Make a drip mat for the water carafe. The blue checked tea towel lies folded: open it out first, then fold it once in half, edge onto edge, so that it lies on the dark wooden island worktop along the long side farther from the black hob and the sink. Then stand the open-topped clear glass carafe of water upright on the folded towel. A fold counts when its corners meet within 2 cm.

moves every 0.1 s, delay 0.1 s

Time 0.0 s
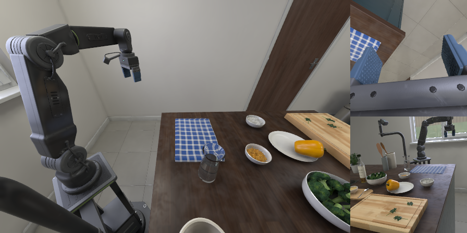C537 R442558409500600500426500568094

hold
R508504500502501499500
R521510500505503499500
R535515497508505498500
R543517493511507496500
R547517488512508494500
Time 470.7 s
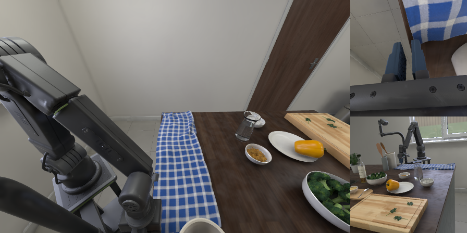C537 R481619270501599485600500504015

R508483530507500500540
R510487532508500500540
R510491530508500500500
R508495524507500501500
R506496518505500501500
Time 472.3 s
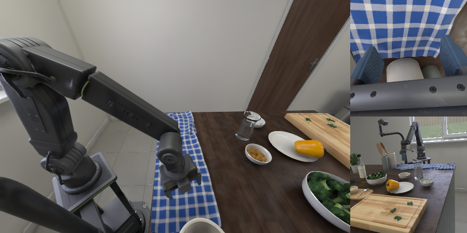C537 R514606295526597499587477544094

R553486524495477485500
R551487527494477484500
R550487529493478484500
R548486531493478484500
R547486533492478484500
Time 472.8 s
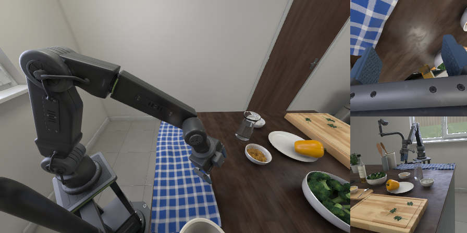C537 R541599310550586505553465577094

R545487535492479483500
R543487537491479482500
R541487539491480482500
R539487541490480482500
R536487543490481482500
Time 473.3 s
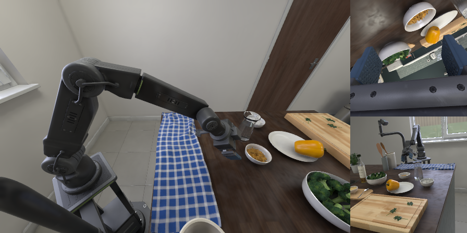C537 R563593329571569515510469595094

R533487545490482481500
R529487545490483481500
R525489544490484481500
R520491539491487483500
R515494533492489486500
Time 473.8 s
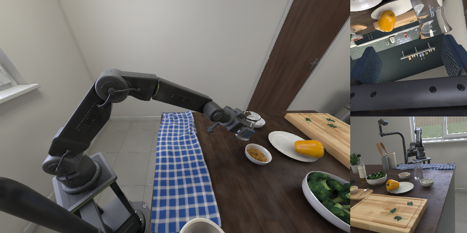C537 R577587352584547528474489596094

R511496527494492488500
R508498521496494491500
R504499512498496495500
R501500505
hold
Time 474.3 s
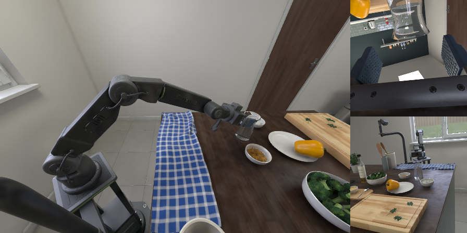C537 R581585361587537533464500593094

R500501500500500500500
hold
hold
R510504503
R520508507
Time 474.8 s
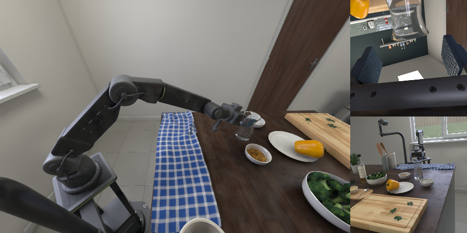C537 R582586362587537533464500593094

R525511509
R525510509
R523510508
R519508506
R516506505
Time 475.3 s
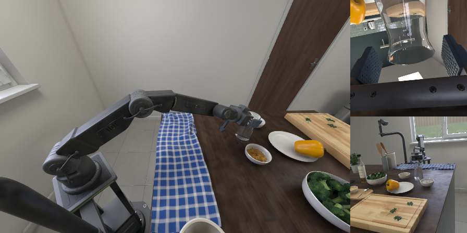C537 R594591366587537532465500594094

R514504505
R512503505
R509504503
R504504501
R501502500
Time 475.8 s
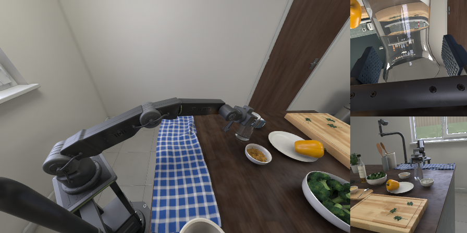C537 R600594368587537533464500593094

hold
R500500500500500500461
R500500500
hold
hold
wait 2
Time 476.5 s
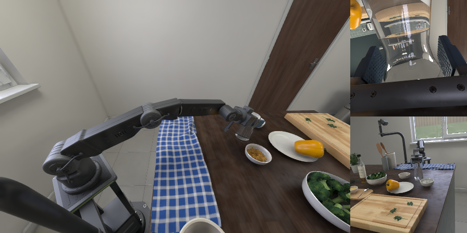C537 R600594368587537533464500593077

hold
hold
hold
hold
R499491499
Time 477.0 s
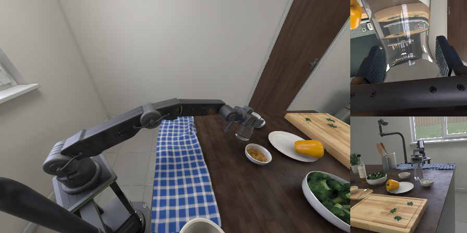C537 R600594368587537533464500593077

R496483498
R486476494
R473478489
R463483484
R460488483500501500500
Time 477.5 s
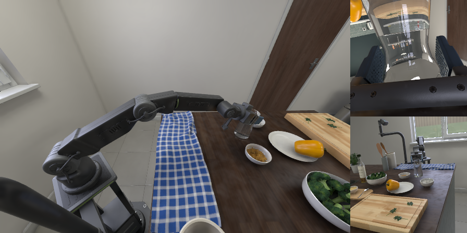C537 R592586365587537533464500593077

R465493485
R473496489
R479497491
R480497492
R479497493
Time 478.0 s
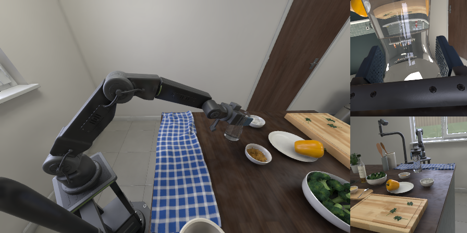C537 R576584358587538531466500594077

R478499493
R479498492
R479498492
R474498491
R466499488
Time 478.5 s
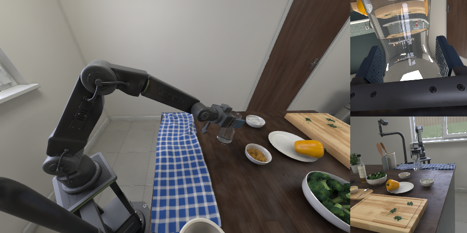C537 R565583354587537533465500594077

R461499485
R458499484
R456499484
R455500485
R456501486
